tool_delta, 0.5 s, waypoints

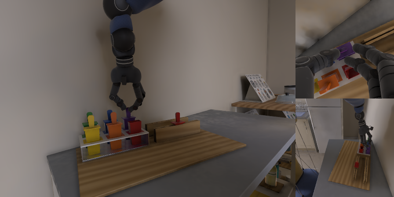R -84 98 647, -4 90 44, 100 7 -4, 17, tips 0 -22 176, 15 26 179, -15 10 175. Camera 256, -1 11 99, 100 5 0

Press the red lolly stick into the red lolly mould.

R518620478504496498509t500496500i500498500m500513503
